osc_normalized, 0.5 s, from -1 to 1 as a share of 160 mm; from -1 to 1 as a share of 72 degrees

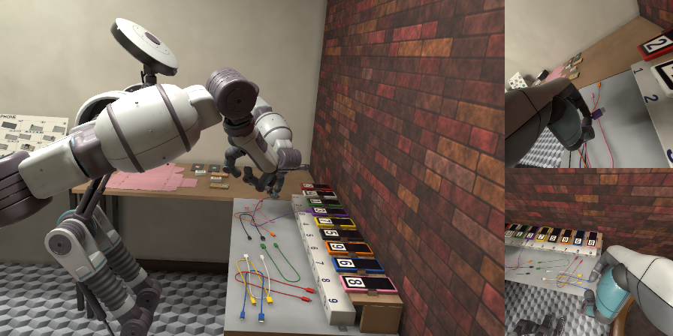R 452 -488 417, -34 49 -80, 90 -7 -42, 9, tips 24 37 133, 26 79 135, 8 54 93. L 597 253 101, -8 3 -100, 39 -92 -6, 0, tips 24 -49 134, 28 -66 135, 8 -56 79. Base. Camera 435 -1366 707, 4 96 -28, 100 -2 6

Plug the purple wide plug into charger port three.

[0.000, 0.000, 0.000, 0.000, 0.000, 0.000, 0.84, 0.000, 0.000, 0.000, 0.000, 0.000, 0.000, 0.000, 0.000, 0.000, 0.116, -0.262, -0.187, -0.014, 0.021, -0.205, 1.00, 0.000, 0.000, 0.000, 0.000, 0.000, 0.000, 0.000, 0.000, 0.000, 0.000, 0.000, 0.000]
